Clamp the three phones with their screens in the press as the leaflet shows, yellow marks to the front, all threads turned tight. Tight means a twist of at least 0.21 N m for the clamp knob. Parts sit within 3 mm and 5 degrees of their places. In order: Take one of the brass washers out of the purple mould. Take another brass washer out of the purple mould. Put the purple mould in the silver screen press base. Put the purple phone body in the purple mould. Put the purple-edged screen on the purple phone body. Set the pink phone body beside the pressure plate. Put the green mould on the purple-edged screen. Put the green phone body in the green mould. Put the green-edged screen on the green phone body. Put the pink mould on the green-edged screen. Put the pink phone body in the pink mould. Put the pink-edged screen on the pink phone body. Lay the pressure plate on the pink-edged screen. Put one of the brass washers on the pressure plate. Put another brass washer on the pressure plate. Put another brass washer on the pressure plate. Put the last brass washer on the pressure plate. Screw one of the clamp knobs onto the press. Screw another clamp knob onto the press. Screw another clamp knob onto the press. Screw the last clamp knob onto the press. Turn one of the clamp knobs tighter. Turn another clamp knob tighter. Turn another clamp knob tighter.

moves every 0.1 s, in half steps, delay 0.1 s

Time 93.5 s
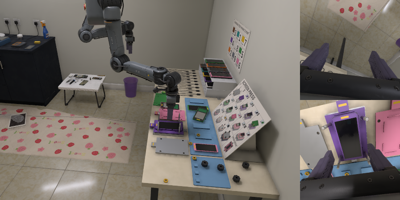C531 R534679511501600500509500600078e460625564 L461660719500600500474500597094e381617680

R504500558
R504502587501498502500
R507502606500496500500
R507500612500496500500
R506500615500496500500
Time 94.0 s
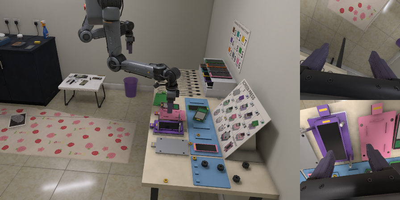C531 R535679532500600499506501600073e451626570 L461660719500600500474500597094e381617680

R506502613500496500500
R506506610503496501500
R507510607503496501500
R508514599500496500500
R503526570
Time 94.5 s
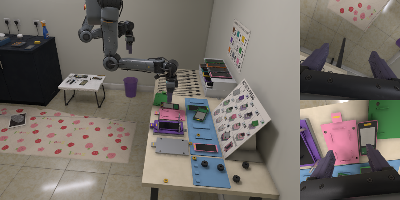C531 R537681563500600500502500600073e447626570 L461660720500600500474500597094e381617680

R501534539
R502524517
R501508506
hold
hold
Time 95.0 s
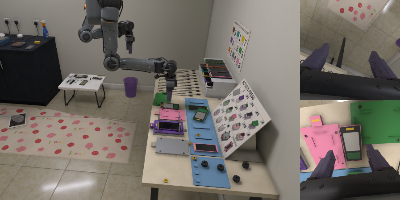C531 R537686570500600499502501600073e447626571 L461660719500600500474500597094e381617680

R508518498504502505500
R516538501509504509500
R520550506511506508500
R516554506509506509500
R508548503505504506500
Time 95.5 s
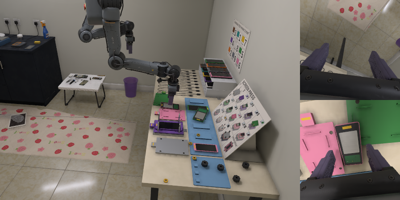C531 R541697571493600507506494600073e456625577 L461660720500600500474500597094e381617680

R503536501
R498524501
R496516502
R498508501
hold
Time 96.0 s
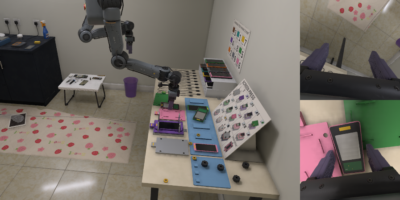C531 R541703572492599507507493600073e458625578 L461660719500600500474500597094e381617680

hold
R500500500500500500478
hold
hold
hold
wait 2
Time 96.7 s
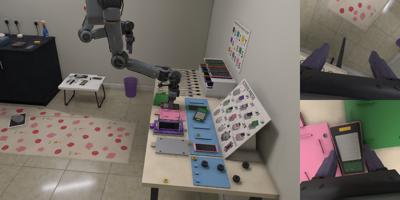C531 R541703572492599507507493600059e458625578 L461660719500600500474500597094e381617680

hold
R502500499e503498507
Re508498512
hold
Re510498511
Re514496515
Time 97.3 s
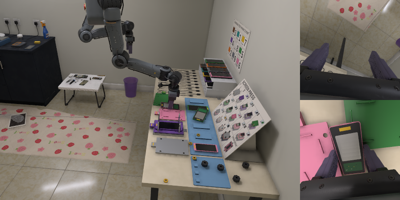C531 R541703571492599507507493600059e460625580 L461660719500600500474500597094e381617680

R501492502
R500478500
R498456492
R500428487
R500414471500500500500
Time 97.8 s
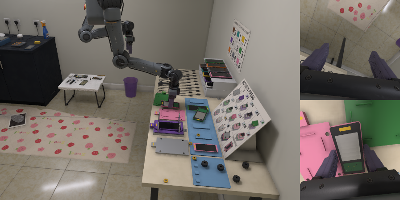C531 R541698571492599507507493600059e459625579 L461660719500600500474500597094e381617680

R498416445499500498500e493502444
R497430419
R495450402497502499500
R495468393
R494484390497500499500
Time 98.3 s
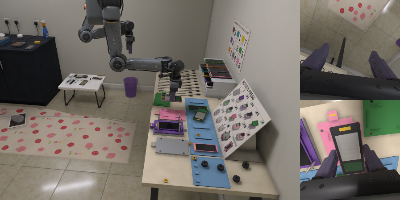C531 R540678551494600506507495600059e458625565 L461660719500600500474500597094e381617680

R494494387496500497500
R494500387
R494500387496500497500
R494498387496500497500
R496498386496502497500
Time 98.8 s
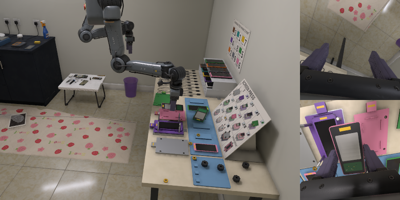C531 R538676520496600504507496600059e463624559 L461660720500600500474500597094e381617680

R494500387496502497500
R494504387496500497500
R494512390496500497500
R494522396496502497500
R495538407496502497500
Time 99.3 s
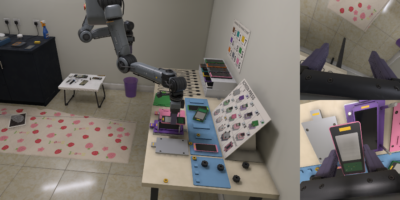C531 R536678490498600502508498600059e474619549 L461660719500600500474500597094e381617680

R496554422495500498500
R497566444
R500568467497500499500
R500562487
R500544496
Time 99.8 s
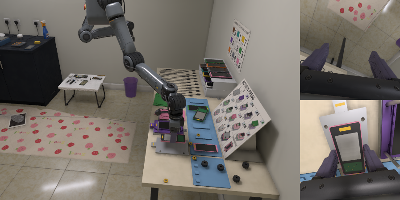C531 R536694474500600501509500600059e483612540 L461660719500600500474500597094e381617680

R500520500
R500504500
hold
hold
R498510501
R498520501
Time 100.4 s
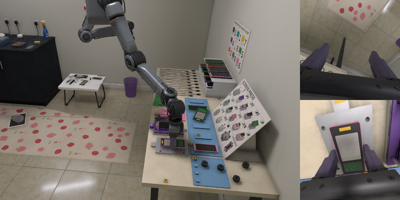C531 R536699474500600500509500600059e484611540 L461660719500600500474500597094e381617680

R500518500
R502510499
R502504499
R500504500
hold
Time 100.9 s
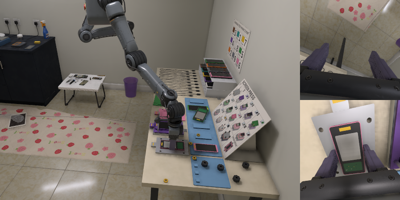C531 R536702473499600499509501600059e485610538 L461660719500600500474500597094e381617680

hold
R500500500500500500500
hold
hold
hold
R500500500500500500511
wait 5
R500494500
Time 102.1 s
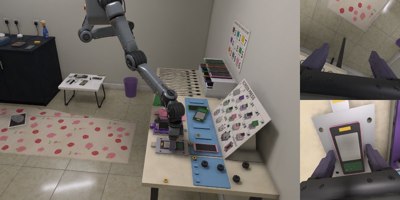C531 R535702473499600499509501600070e485610538 L461660719500600500474500597094e381617680

R500482500
R500470500
R500462500502500499500
R498466501
R498482501
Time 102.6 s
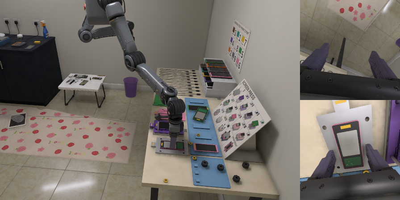C531 R536695473500600500509500600070e482613541 L461660719500600500474500597094e381617680

hold
hold
hold
R501478506500502500474
R500458522500508500500
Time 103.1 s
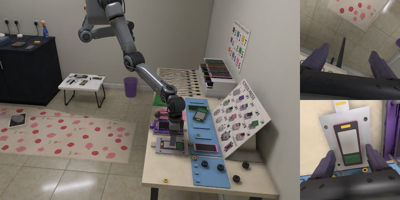C531 R535692474500600500509500600070e481614542 L461660719500600500474500597094e381617680

R498458556500518500500
R499468589500526500500
R499482609500532500500
R500492611501534502500
R499498609501534502500
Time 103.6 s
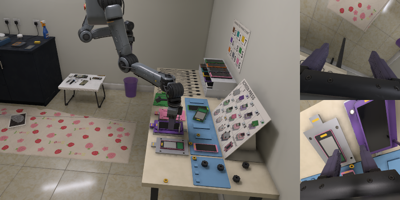C531 R535684497500600499533501594044e470622557 L461660720500600500474500597094e381617680

R499500609502534499500
R498502612502534499500
R498502610501534502500
R498500610501532502500
R498500607502532499500
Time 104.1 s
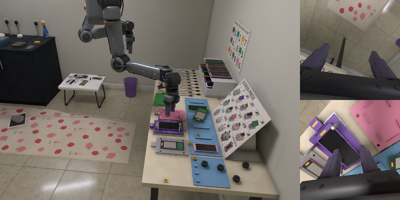C531 R535684527500600499561501579044e458625565 L461660719500600500474500597094e381617680

R499502609502534499500
R499500609500534500500
R498500607501534502500e495500494
R500500606503532501500e504500494
R501500608502532499500e502500499
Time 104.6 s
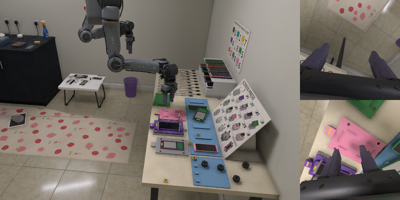C531 R535684557500600500583500555044e454625566 L461660719500600500474500597094e381617680

R498500607500534500500e501500502
R497500608501534502500e505498506
R499500609502534499500e511500513
R501500608502534499500e515502517
R499500609500534500500e519500522
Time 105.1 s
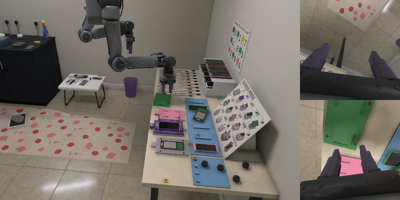C531 R535684587500600500597500526044e457626567 L461660719500600500474500597094e381617680

R498500607500532500500e525498528
R499498609502532499500e527498538
R499498609503534501500e527496547
R500500602502532499500e523494549
R501500584500526500500e518494547
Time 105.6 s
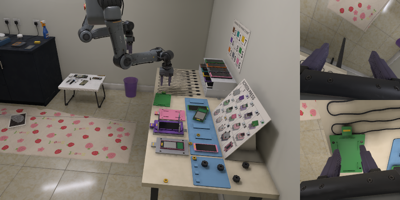C531 R534684616500600500600500495044e464624578 L461660719500600500474500597094e381617680

R498500561500520500500e514494538
R500498531
hold
hold
hold
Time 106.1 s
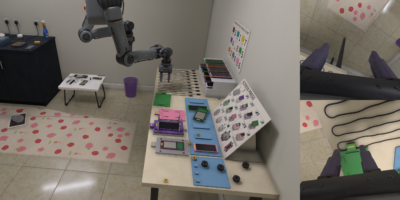C531 R534684625500600499599500486044e466623582 L461660719500600500474500597094e381617680

hold
Re493502495
Re486504489
Re482506486
Re482506486
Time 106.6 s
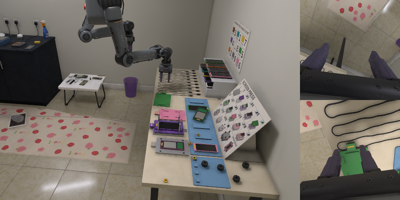C531 R534684625500600499599500486044e464624580 L461660719500600500474500597094e381617680

hold
Re485504492
R499506498
R498526487e474504501
R498548483e470504512
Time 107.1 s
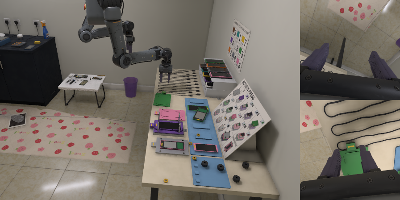C531 R534686624500600499599500486044e460625579 L461660719500600500474500597094e381617680

R496564478e471502523
R496570478502502499500e477500527
R498560486
R499546494500500500500
R501530497
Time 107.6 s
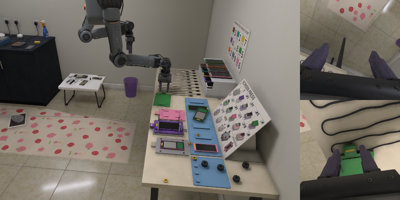C531 R533703619500600500599500486044e455625585 L461660719500600500474500597094e381617680

R500520500
hold
R500502500
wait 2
R500500500500500500490
R500500500500500500490
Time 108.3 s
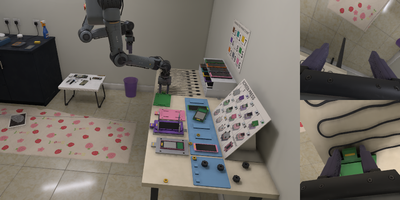C531 R533705619500600500599500486044e455625586 L461660719500600500474500597094e381617680

R500500500500500500490
hold
R500500500500500500490
R500500500500500500490
R500500500500500500490
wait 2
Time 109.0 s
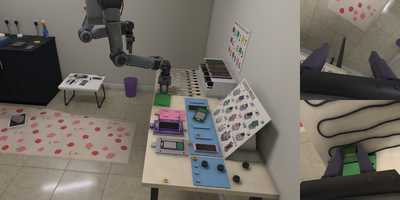C531 R533705619500600500599500486029e455625586 L461660719500600500474500597094e381617680

R500500500500500500492
R500498500
R500492500
R500482500
R502476499
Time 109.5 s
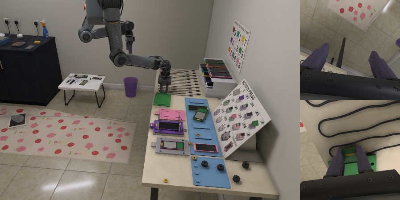C531 R533703619500600500599500486029e455625585 L461660719500600500474500597094e381617680

R502476499
hold
R500496500
hold
hold
R499474498
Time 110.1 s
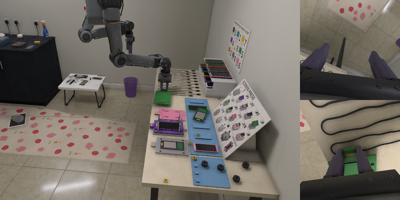C531 R533700619500600500599500486029e455625584 L461660719500600500474500597094e381617680

R498446492500496500500
R493430468498486501500
R486426444498476501500
R481438420500466500500
R476460405501458502500
